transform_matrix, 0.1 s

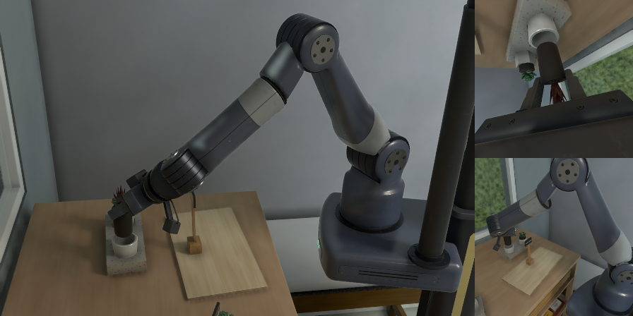R 598 233 1002, 68 -33 -65, 44 90 0, 41. Camera 221 1263 1682, 11 -88 -46, -99 -14 2
matrix: -0.584 0.438 0.683 0.598 0.283 0.899 -0.335 0.233 -0.761 -0.002 -0.649 1.002; gripper: 0.041

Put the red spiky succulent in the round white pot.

matrix: -0.591 0.434 0.680 0.597 0.279 0.901 -0.333 0.233 -0.757 -0.006 -0.653 0.998; gripper: 0.039
